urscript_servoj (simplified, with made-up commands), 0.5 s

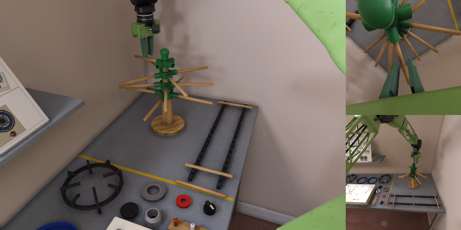R joints -7 52 78 0 49 166, 1007 118 307, 0 0 -100, -35 94 0, 21. Torso joints 871. Base. Camera 24 465 688, 76 -35 -54, -43 -90 -3
servoj([-0.1236, 0.9062, 1.3672, 0.0043, 0.8635, 2.9051])
rq_move(205)
set_torso([0.871])
set_base([0.000, 0.000, 0.0000])

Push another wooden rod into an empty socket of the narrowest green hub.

servoj([-0.1799, 0.7626, 1.6943, 0.0050, 0.6837, 2.8331])
set_base([0.000, 0.000, 0.0002])
